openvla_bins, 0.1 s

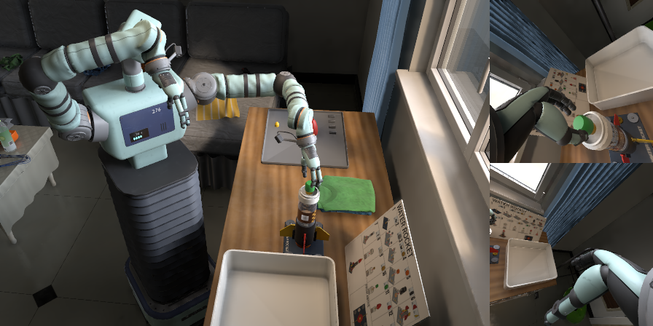R -177 -128 1104, 2 77 63, 54 53 -66, 81, tips 13 -10 103, 18 89 104, 3 90 105. L 209 54 1365, 2 77 64, -44 -57 70, 40, tips 12 -13 105, 18 -65 106, 4 -66 106. Base. Camera 1242, -2 -77 -63

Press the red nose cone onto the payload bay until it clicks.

128 128 128 128 128 128 255 128 128 128 128 128 128 128 128 128 127 123 124 128 128 128 127 128 128 128 128 128 128 128 128 128 128 128 128
